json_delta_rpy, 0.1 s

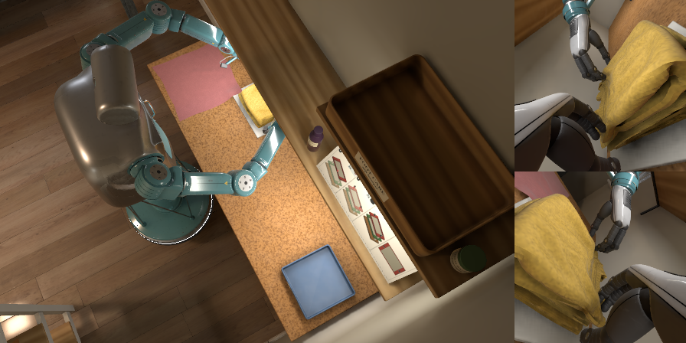R 653 -89 83, 40 4 -91, 35 92 19, 38, tips 15 21 125, 21 75 125, 4 73 126. L 643 105 84, 40 0 -92, -44 88 -19, 39, tips 15 -20 124, 21 -75 125, 4 -74 125. Base. Camera 173 -729 1698, 14 27 -95, 88 -47 -1

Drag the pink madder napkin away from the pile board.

{"right": {"position": {"x": -2.5, "y": -2.7, "z": 3.9}, "rotation": {"roll": 0.1, "pitch": -1.4, "yaw": 0.0}, "grip": 0.41}, "left": {"position": {"x": -2.8, "y": 2.4, "z": 3.4}, "rotation": {"roll": 0.1, "pitch": -1.4, "yaw": 0.0}, "grip": 0.41}}
